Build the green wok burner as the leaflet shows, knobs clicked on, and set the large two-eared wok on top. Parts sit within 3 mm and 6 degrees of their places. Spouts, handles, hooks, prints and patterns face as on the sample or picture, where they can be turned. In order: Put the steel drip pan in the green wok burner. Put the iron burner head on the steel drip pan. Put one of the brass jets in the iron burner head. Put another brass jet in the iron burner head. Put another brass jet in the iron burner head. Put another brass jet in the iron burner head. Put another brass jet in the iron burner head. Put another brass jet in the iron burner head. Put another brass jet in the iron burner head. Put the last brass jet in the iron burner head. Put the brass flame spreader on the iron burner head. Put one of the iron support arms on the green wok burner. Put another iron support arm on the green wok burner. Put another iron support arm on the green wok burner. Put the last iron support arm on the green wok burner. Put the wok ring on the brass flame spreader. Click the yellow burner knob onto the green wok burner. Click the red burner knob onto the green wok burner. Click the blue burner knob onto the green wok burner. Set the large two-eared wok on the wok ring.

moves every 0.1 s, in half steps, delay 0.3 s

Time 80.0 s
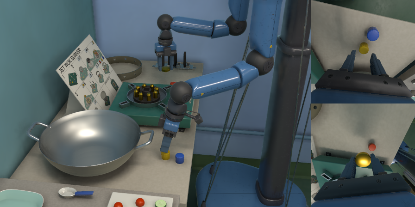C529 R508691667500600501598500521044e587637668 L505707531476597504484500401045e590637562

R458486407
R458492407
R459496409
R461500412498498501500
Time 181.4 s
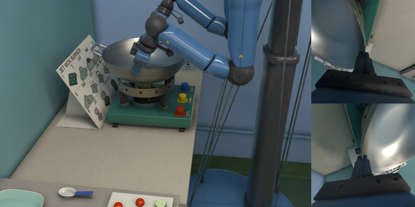C529 R491653662455586478489470405004e583637646 L478653577463587534482529406005e569637542

hold
hold
hold
R502500499 L502502499500502500500
R502504499503502501500 L499508498
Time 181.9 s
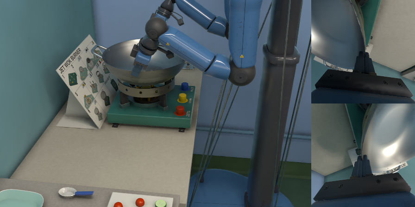C529 R491655662455587478489470405004e584637646 L478655577463587534482529406005e570637542

R502506499 L499510498
R503508501 L502508499500502500500
R503508501 L504506498
R503504501 L504504498
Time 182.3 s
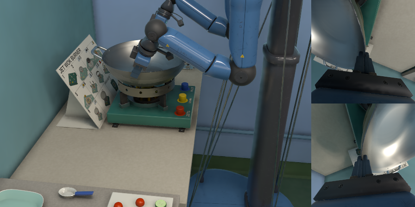C529 R491656662455587479489471405004e585637645 L477656577464586535482530406005e571637542

R503500501 L504502498
hold
hold
R500496500 L502496499500500500500
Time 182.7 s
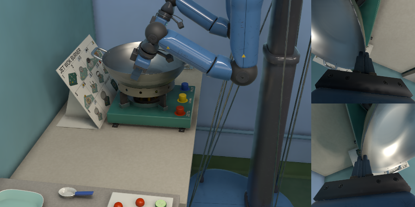C529 R491658662454586479489471405004e586636645 L477658577463586535482530406005e571637541

hold
hold
R502496499
L502494499500500500500
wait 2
L502496499
L502494499
hold
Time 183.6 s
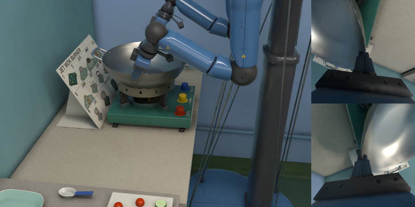C529 R491658662455587479489471405004e586636645 L477658577463586535482530406005e571637541

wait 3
R503498501500500500520 L503500501500500500519
hold
R502498499
hold
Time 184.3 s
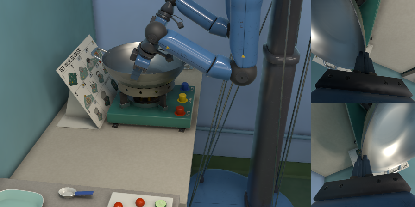C529 R491658662455587479489471405004e586636645 L477658577463586535482530406005e571637542

hold
hold
hold
hold
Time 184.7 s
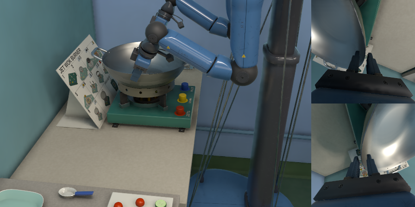C529 R491658662454586479489471405024e586636645 L477658577463586535482530406024e571637541

R508488503 L505490493500502500500
R514476506500502500500 L512480488
R518468509 L515470486
R522466514 L517466480
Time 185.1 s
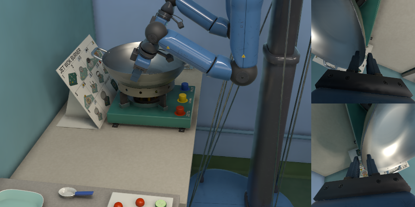C529 R491657662455587479489471405024e586636645 L477658577464586535482530406024e571637541

R529470528 L518470464
R535476543500500500536 L518476446500500500536
R537480553 L517480436
R537484557 L519484435
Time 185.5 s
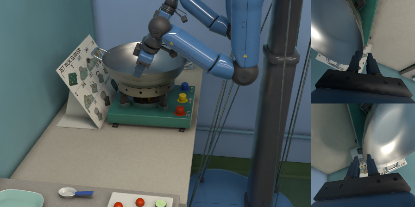C529 R496651665454586479488471405024e586636644 L481651573464586535481530406024e572637542

R531488549503500501500 L515490445
R522492536504500503500 L509492460
R512496519 L505496479
L501498493
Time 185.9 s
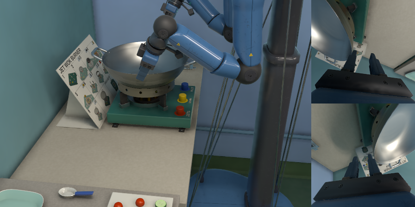C529 R504646676454586479488471405037e582637643 L485647559463586535481530407047e575637544

hold
hold
hold
hold
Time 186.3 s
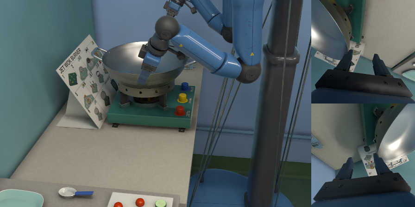C529 R506646680453586480489472405060e581637642 L486646555464586535481530407060e575637545

hold
hold
hold
hold
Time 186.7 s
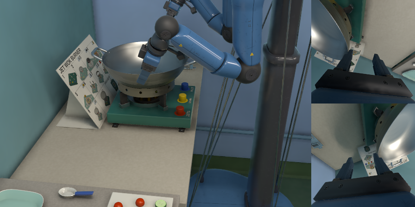C529 R506646680453586480488472405060e581637642 L486646555464586535481530406060e575637545

hold
hold
hold
hold
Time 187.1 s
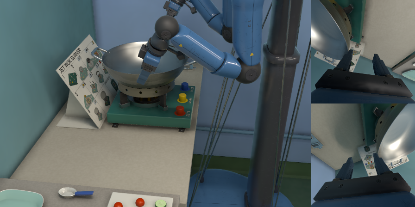C529 R506646680453586480488472405060e581637642 L486646555464586535481530406060e575637545

done
